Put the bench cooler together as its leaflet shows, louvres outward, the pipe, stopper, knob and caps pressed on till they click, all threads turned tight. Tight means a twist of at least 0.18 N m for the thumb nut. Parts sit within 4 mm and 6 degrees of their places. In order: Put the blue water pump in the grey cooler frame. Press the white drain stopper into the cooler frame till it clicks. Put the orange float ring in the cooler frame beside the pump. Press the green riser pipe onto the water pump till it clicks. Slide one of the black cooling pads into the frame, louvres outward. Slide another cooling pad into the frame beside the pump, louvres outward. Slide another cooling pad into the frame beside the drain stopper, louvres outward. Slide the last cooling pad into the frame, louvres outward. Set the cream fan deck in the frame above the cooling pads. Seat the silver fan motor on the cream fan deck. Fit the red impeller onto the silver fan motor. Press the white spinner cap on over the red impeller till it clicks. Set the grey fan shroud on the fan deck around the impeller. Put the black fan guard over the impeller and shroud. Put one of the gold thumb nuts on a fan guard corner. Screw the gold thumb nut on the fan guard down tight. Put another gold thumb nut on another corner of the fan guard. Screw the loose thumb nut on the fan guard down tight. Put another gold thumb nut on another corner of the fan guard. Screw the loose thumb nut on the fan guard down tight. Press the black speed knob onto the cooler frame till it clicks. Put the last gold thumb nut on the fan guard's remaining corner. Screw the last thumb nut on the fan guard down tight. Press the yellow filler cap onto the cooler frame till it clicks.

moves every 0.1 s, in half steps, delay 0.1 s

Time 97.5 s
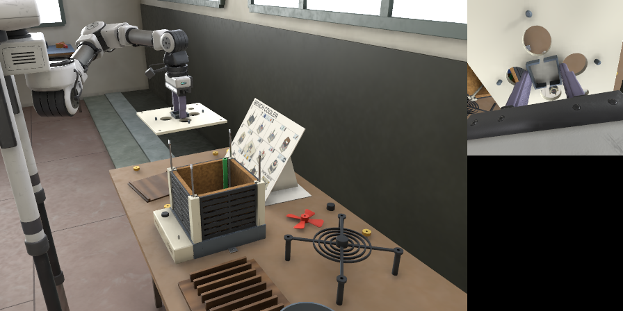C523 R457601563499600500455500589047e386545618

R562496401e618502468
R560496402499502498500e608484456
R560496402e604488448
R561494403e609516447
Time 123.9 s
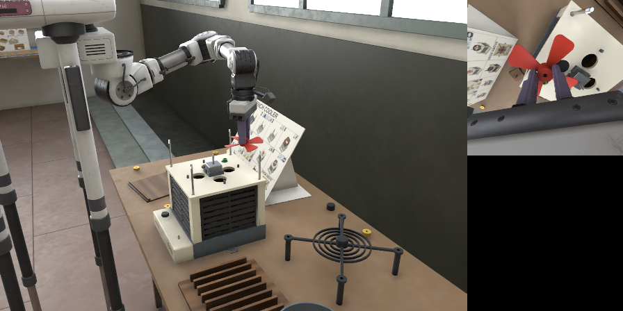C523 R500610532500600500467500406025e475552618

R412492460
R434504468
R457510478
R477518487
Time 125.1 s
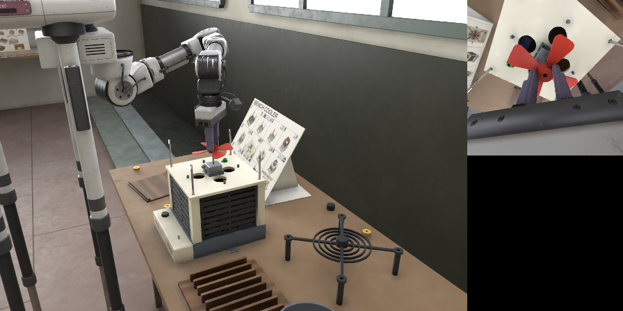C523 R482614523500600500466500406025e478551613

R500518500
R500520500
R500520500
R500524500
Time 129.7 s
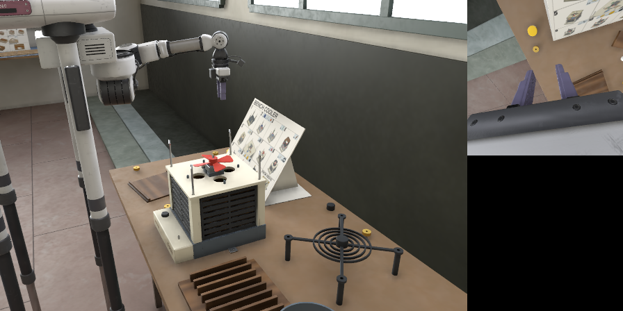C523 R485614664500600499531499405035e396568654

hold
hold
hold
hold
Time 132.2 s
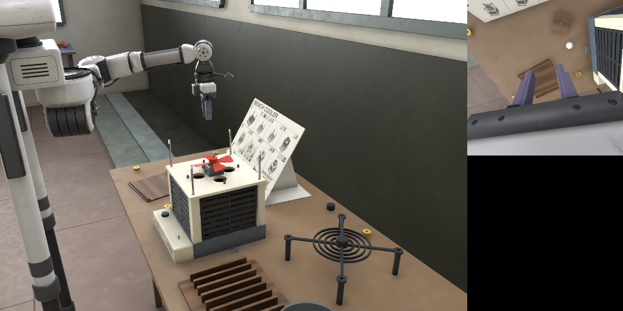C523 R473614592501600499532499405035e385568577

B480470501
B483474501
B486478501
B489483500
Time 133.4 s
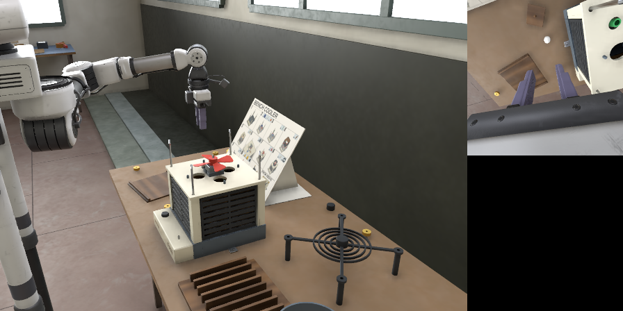C523 R471614573501600499533499406035e382568560

R500500500
R499522498
R500554497
R502586496
R501604494500502500503
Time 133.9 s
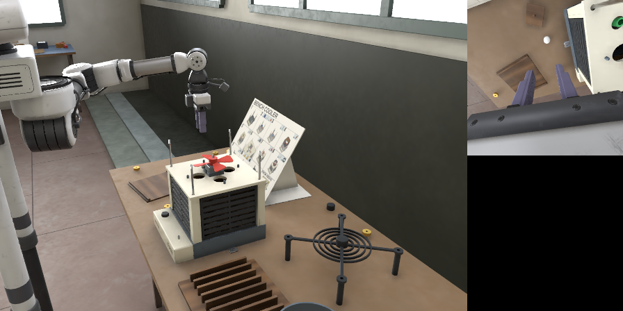C523 R471621573501600499533499406035e382572560

R499612493
R499612493500502500506
R501614492
R503614490
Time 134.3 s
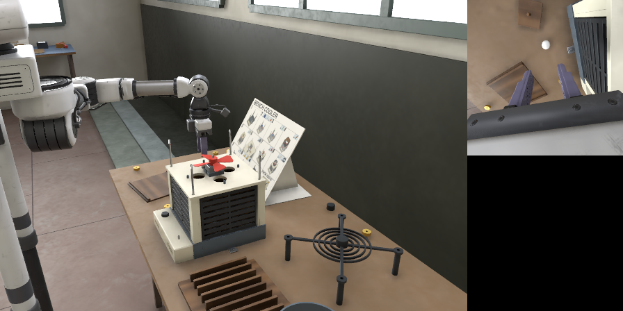C523 R471644571500600498532498405041e381583560

R504606492e506556495
R504592492500500500503e509554493
R502568496
R500544497
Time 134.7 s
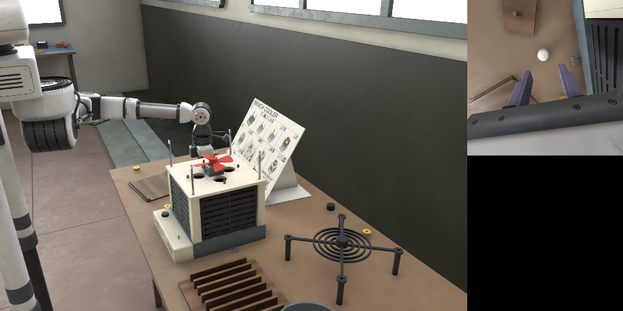C523 R472665569500600498532498405044e383594559

R500520500
hold
hold
R500500500
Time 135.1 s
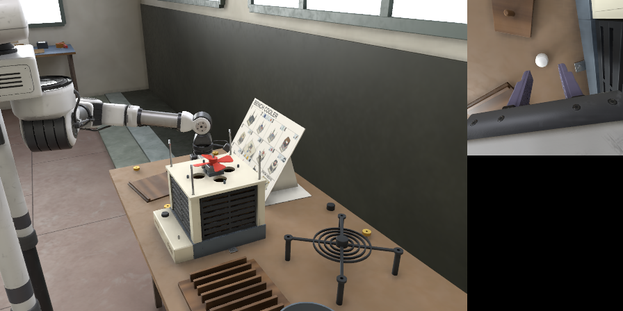C523 R472669569500600498532498405044e383595559

hold
R501510504
R503522510
R503540510
R502552506
R500550500
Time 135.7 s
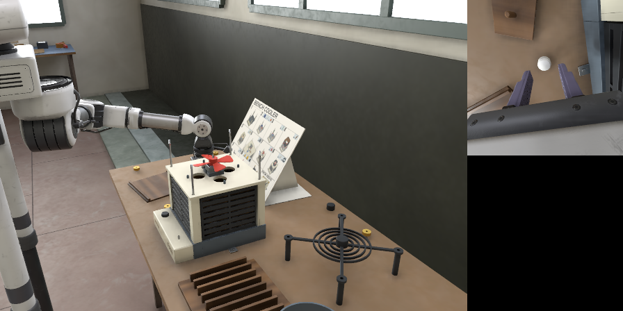C523 R472674571500600498532498405044e385598558

R500536500
R498518501
hold
hold
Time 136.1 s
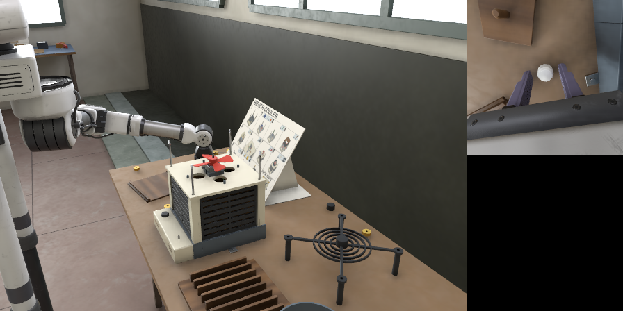C523 R472681571500600498532498405044e385601558

R500500500502500499470
hold
hold
hold
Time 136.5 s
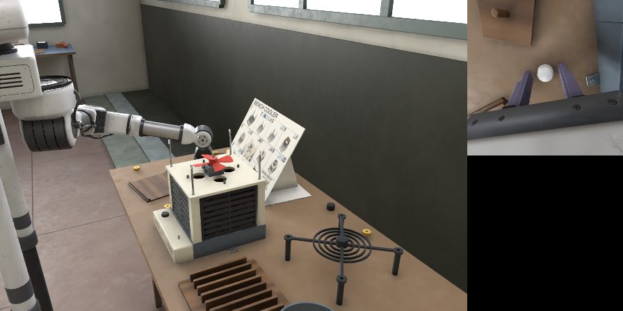C523 R472681571501600499532499405033e385601557

hold
hold
R502496499
R500486500
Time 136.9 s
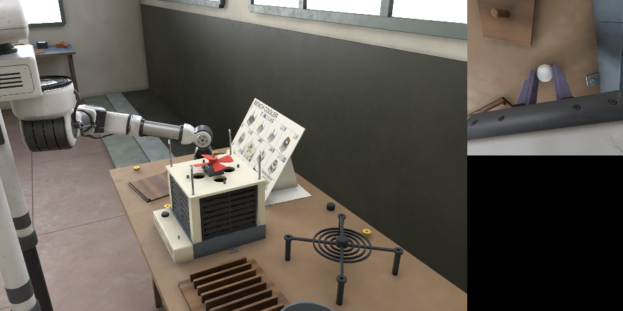C523 R472681571501600499532499405025e385601558

R500470500
R500442500
R500414500
R496394498
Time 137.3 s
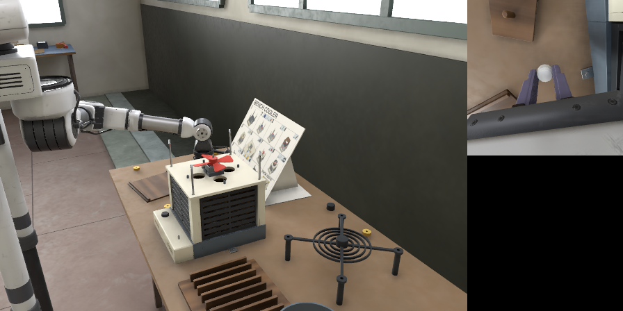C523 R472670571501600499532499405025e384595559

R495388497498502501500e488448507
R497388490498504501500e491450505
R500390480498506501500e495448504
R506390469500506500500e502446503
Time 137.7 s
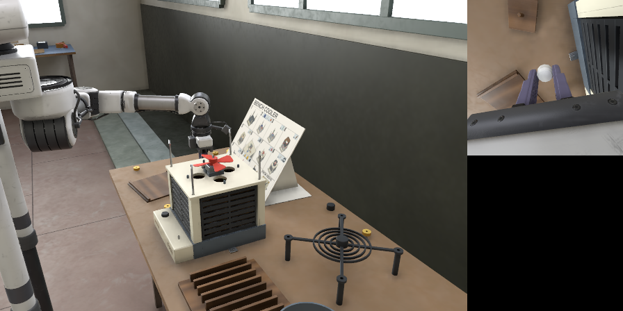C523 R471647569501600499529499404025e381584560

R512392460500506500500e511446504
R519398447e521450504
R522406437
R523418423
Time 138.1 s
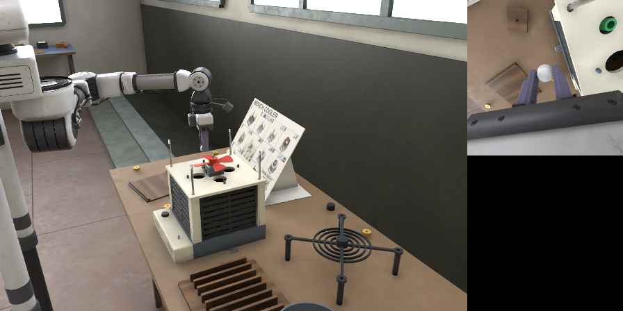C523 R474625559501600499526499404025e384573561

R522432411
R523448400
R524460395
R524472395
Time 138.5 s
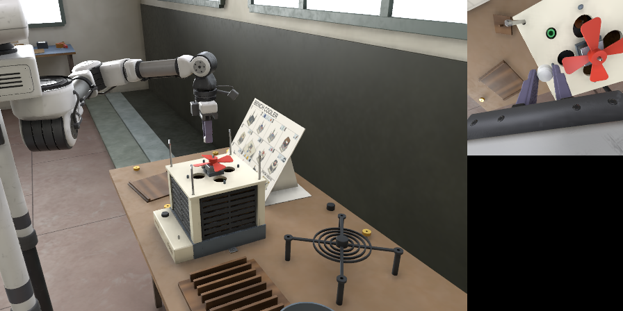C523 R479614539500600500526499404025e392566561

R520480403
R515492425
R510504449
R506514475
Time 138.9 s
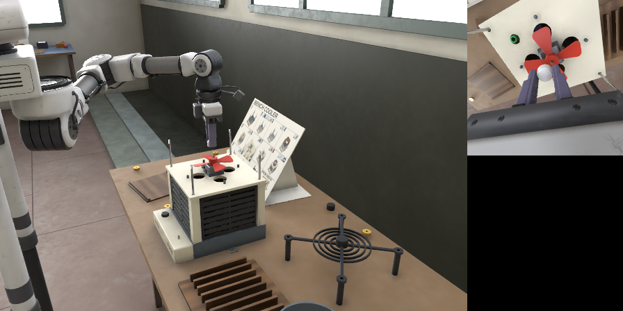C523 R482612523500600499527499404025e400563560

R503520490
hold
R500506500
hold
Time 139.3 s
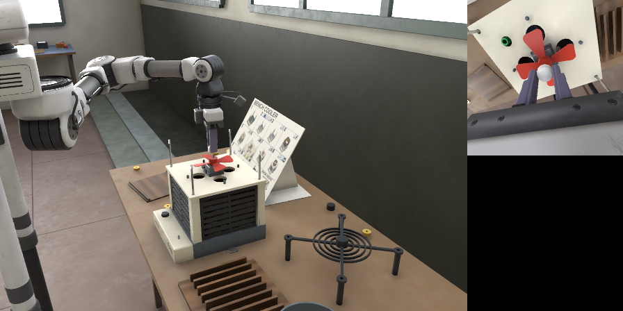C523 R482614522500600499526499404025e401564560

hold
hold
hold
R501500502
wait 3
R500508500
R502514499501500502500
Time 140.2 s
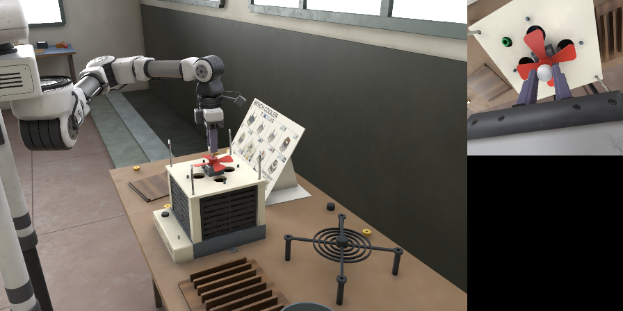C523 R483615522500600499526499404025e401564560

R502518499
R500518500e500518503
R498520501e500518503
R500518500
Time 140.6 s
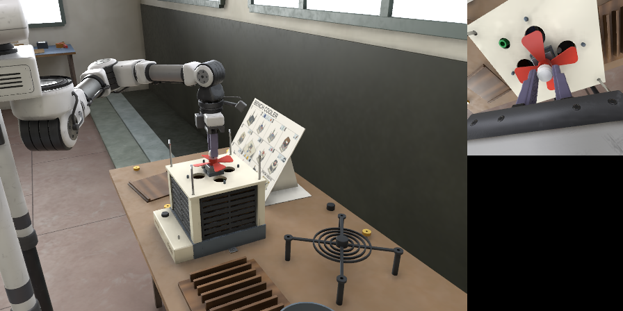C523 R483618522500600500526500404025e402567560

R500518500
R500520500
R500520500
R500518500
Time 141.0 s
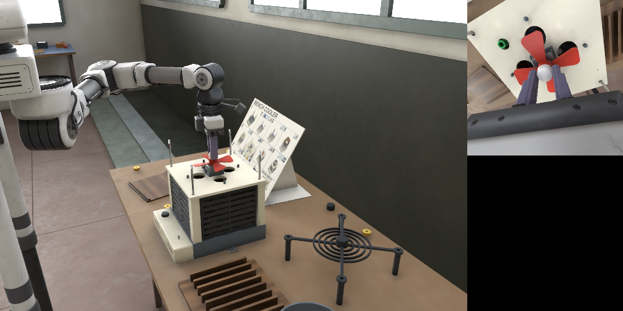C523 R483619522500600500527500404025e401568560

R500506500
R500494500
R500492500
hold
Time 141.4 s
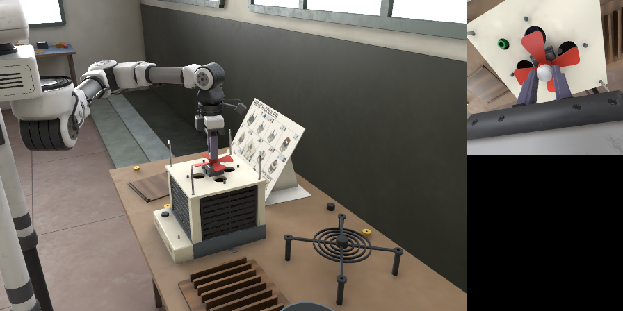C523 R483619522499600500527500404025e402567560

hold
hold
R502502499
R500508500500500500510
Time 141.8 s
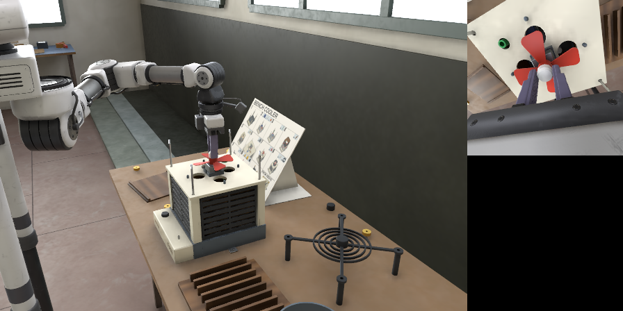C523 R483619522500600500526500404025e402567560

hold
hold
hold
R500498500
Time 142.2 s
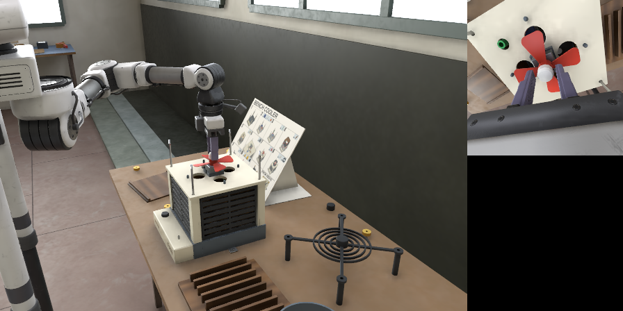C523 R483620522500600500526500404035e401567560

R500488500
R502476499
R504470492
R505472481
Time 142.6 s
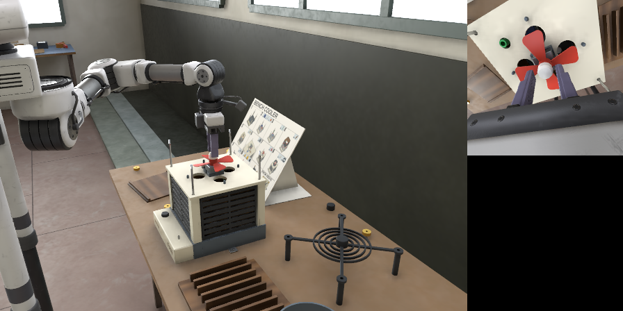C523 R483616522500600500526500404035e402565560

R511478456
R518484432
R525490409
R531496397
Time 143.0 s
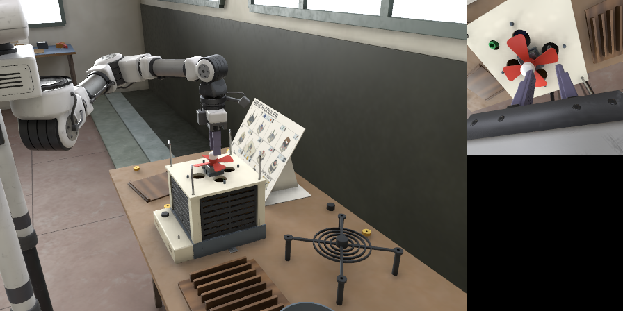C523 R486612509499600500527500404035e411562558

R534502392
R538510393
R542518395499498498500e597502462
R546524397e598506453
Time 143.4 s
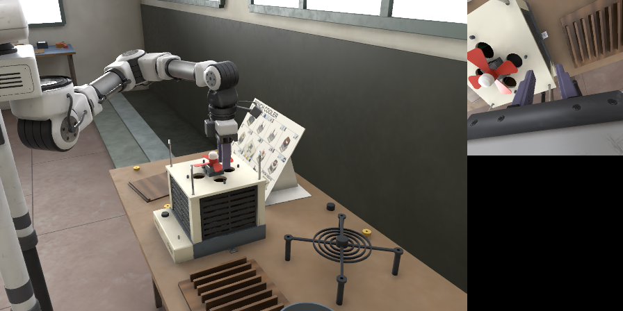C523 R494614488499600500527500404035e431559551

R548530399e597510449
R549530403500498500500
R550534405
R553538405499498498500
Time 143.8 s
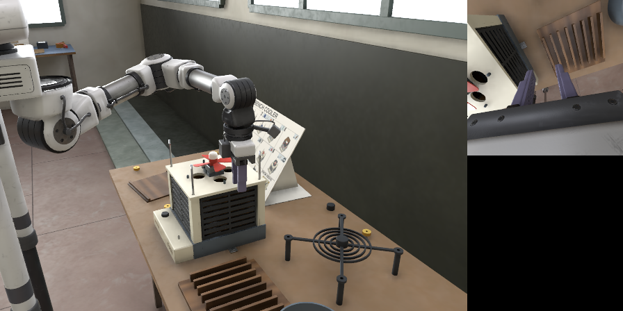C523 R504620467499600500528500404035e451561539

R554540407499498498500
R554540407499498498497
R552540408
R551540406500498500495
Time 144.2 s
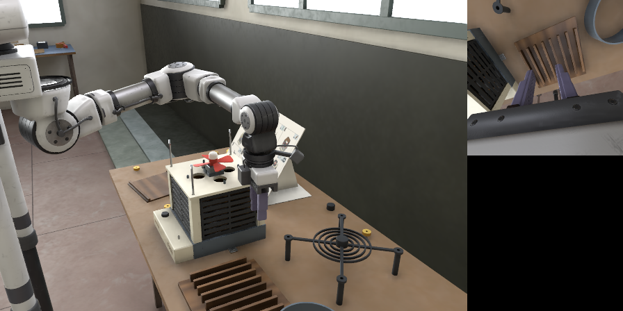C523 R515628448498600500529500404035e466565524

R551540406
R551540406499498498500
R550540405
R549540403
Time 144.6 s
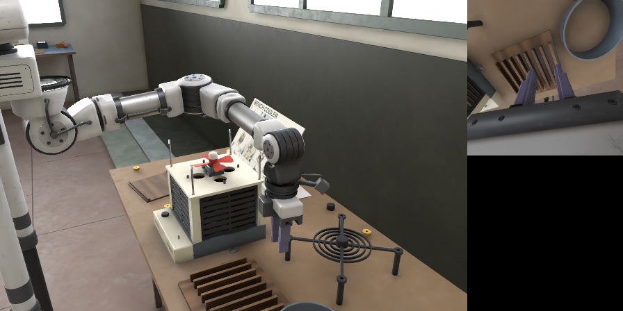C523 R525637429498600500531500405030e477570505

R546538403499498498500
R546536403499498498496
R542536401
R540536399500500497495
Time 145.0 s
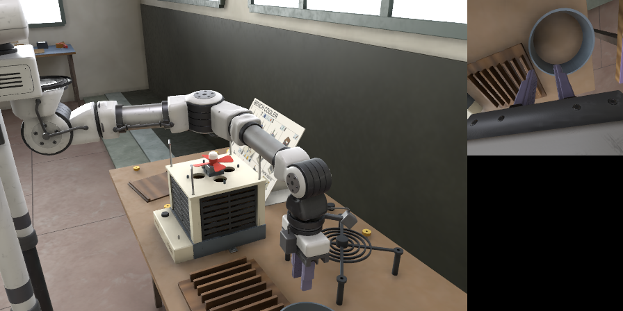C523 R534645409498600500532500405025e484575482

R539538403
R538538412
R528536432
R520532454
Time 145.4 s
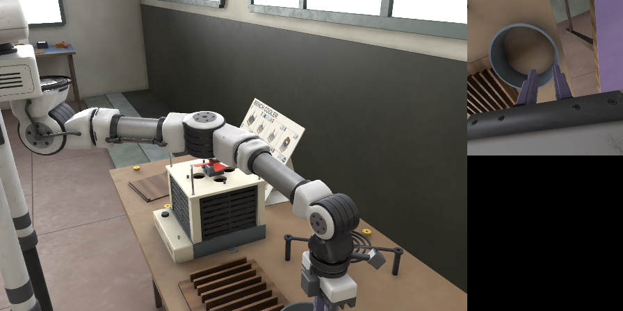C523 R541653391498600500532501405025e483581458

R511528479
R507524492
R503514500
hold
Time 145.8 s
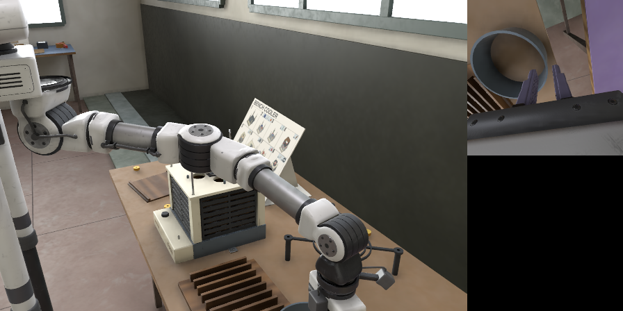C523 R542658388499600500532501405025e482584453

R500500500
hold
R500502500
R499512498
R499528498
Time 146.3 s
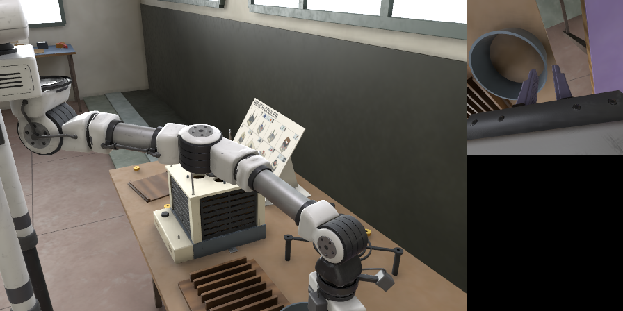C523 R542659388499600500532500405025e482585453

R499546498
R500556500
R500552500
R501536502500500500500
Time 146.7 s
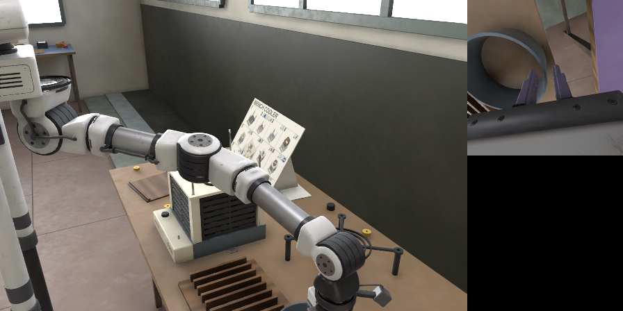C523 R542669387499600500532500405025e481590450

R500518500
hold
hold
R500500500500500500475
hold
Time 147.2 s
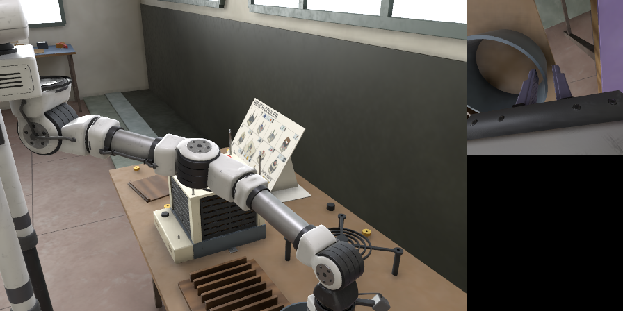C523 R542671388499600500532500405025e481591450

hold
hold
hold
hold
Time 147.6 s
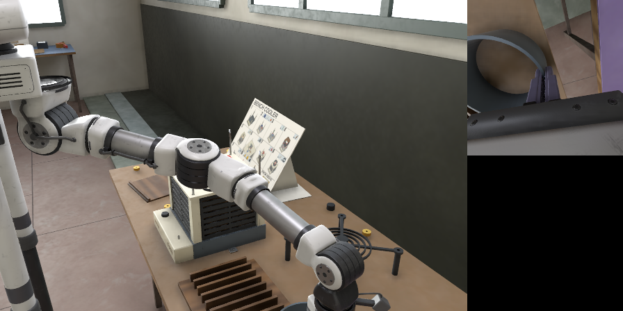C523 R542671387499600500532500405003e481591450

R500492500
R500480500
R500456503
R499428506
R496404514
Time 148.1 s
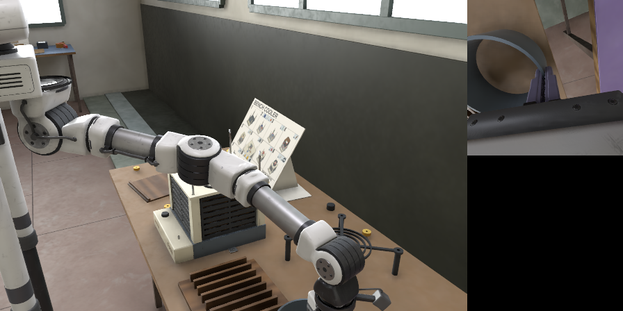C523 R542665388499600500532500405003e482587453

R490392523
R486396537
R481404553
R474420571
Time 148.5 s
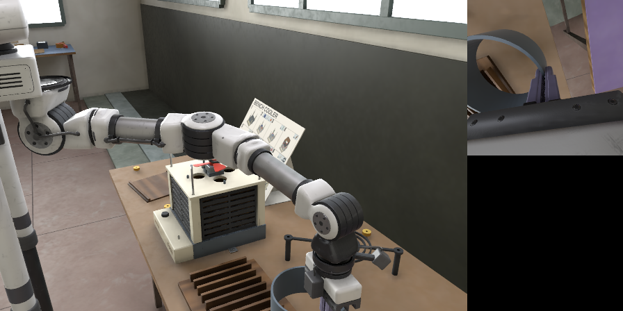C523 R540644393499600500532500405003e484575466

R468434586e497468606
R463446595
R460450598
R457450597500502503500
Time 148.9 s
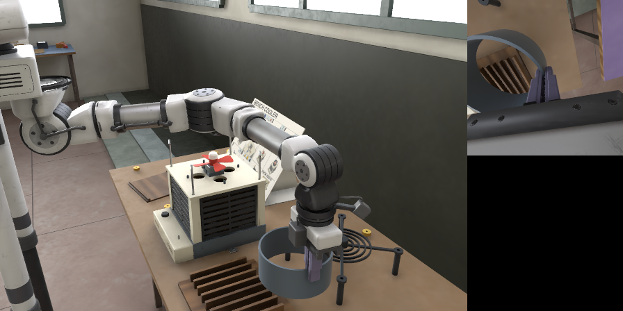C523 R533631411500600499532500405003e482568488

R456450596
R456448596501502502500
R455444594501502502500
R453442593
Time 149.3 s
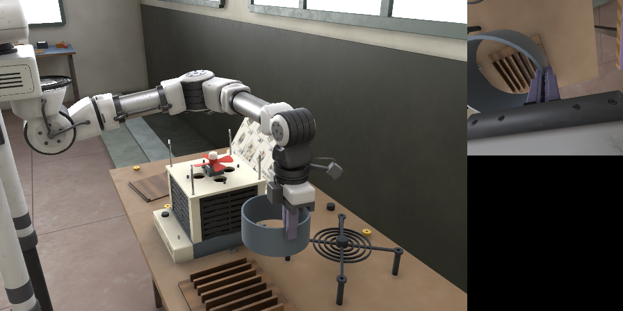C523 R524620430500600499530499405003e474562509

R453444593501502502500
R453446593501502502500
R452448594501502502500
R450452595500502503500e434484575
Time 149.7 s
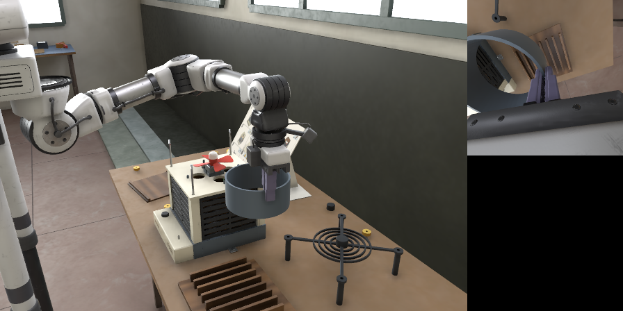C523 R515609449500600499529500404003e463556526

R450458598500502503500e431494574
R451464600
R450470601501502502500
R449476604
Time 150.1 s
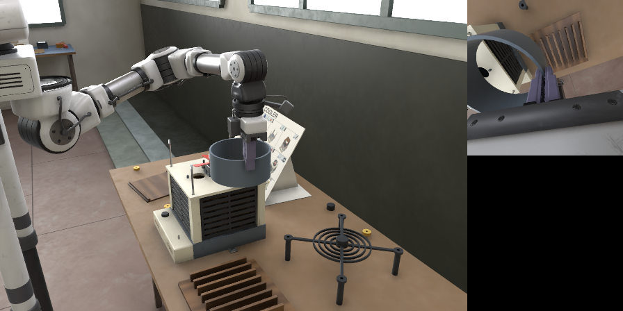C523 R505600469500600499528499404003e447554540

R450484605501502502500
R450490605e402496554
R449494604e397482543
R453498593
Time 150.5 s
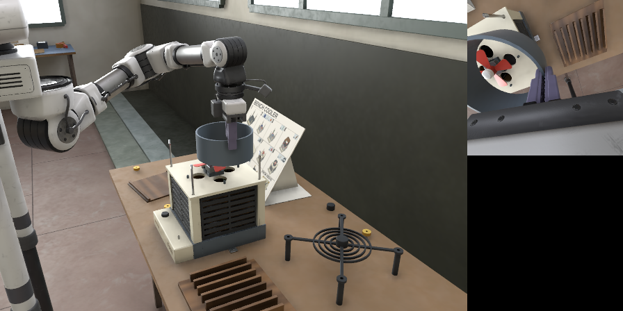C523 R494597490500600499527499404003e427553552

R464504574500500500500
R477518551
R488534530
R494552512
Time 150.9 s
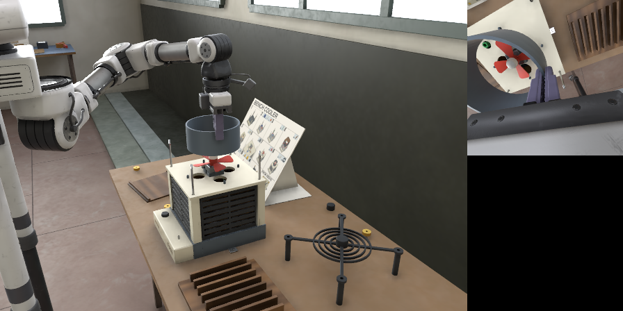C523 R488600504500600499527499404003e415556556

R498570504
R500572500
R500556500
R500530500
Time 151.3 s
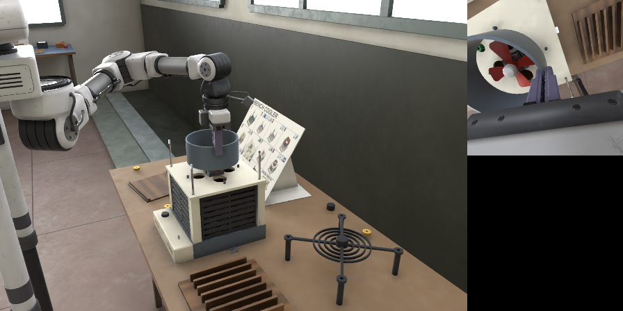C523 R487613505500600499527499404003e415562558

R500510500
hold
hold
R500506500
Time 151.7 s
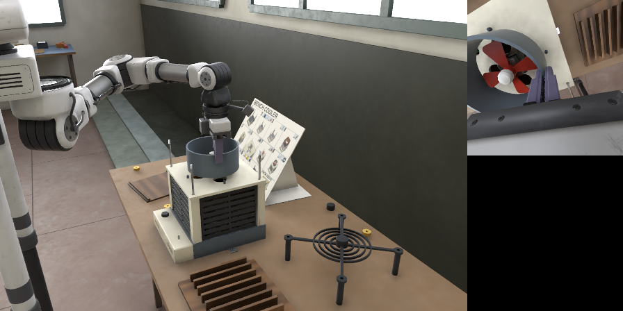C523 R487616505500600499527499404003e415563558

R500514500
R500518500503500500500
R500516500
R500514500
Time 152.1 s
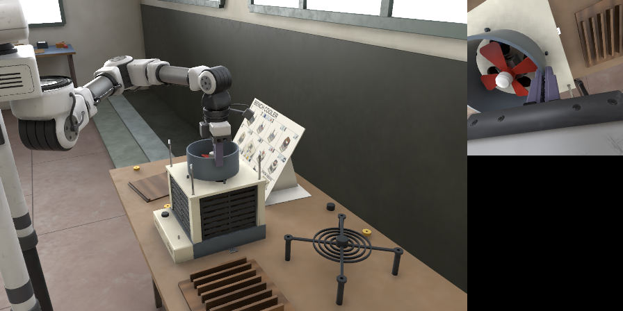C523 R487619505500600500527500404003e415564558

R500512500
R500508500
hold
hold
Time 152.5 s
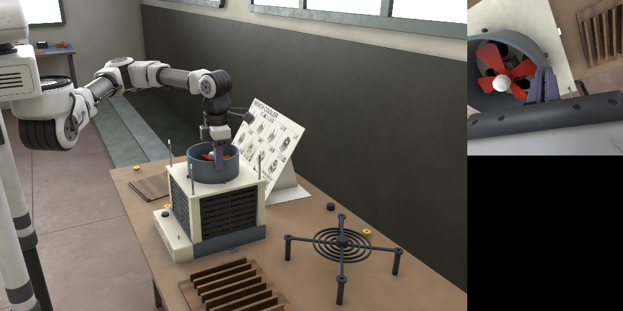C523 R487620505500600500527500404003e415565558

R500502500500500500513
hold
hold
hold
R500492500
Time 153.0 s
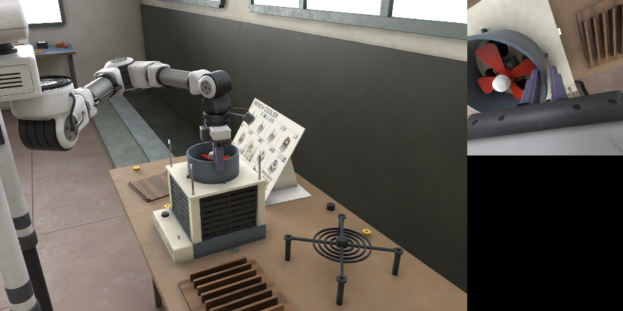C523 R487621505500600500527500404016e415565558

R500480500
R502468499
R506464498
R521468494
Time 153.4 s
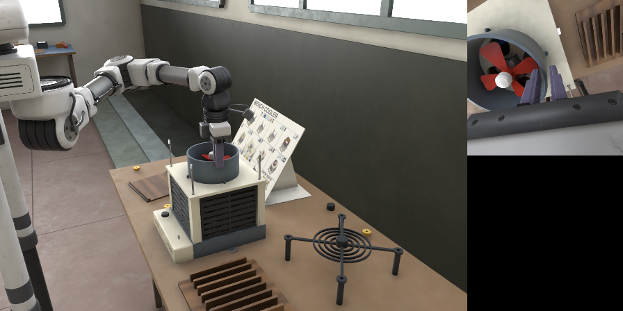C523 R488616504500600500527500404016e415562557

R541478488
R565492479
R589502474
R602514468500502500500
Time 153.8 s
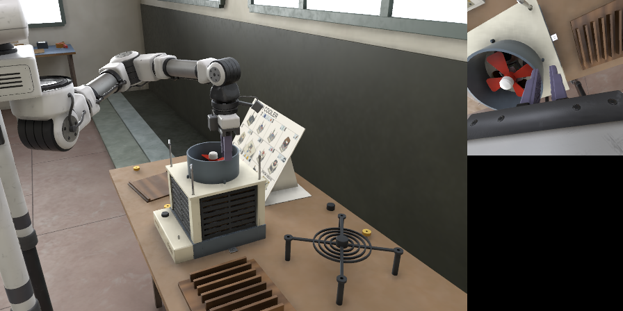C523 R498613501499600500527500404016e428560553

R605528466500506500500
R601542464499514498504
R598550463499522498500
R597556465500528497510
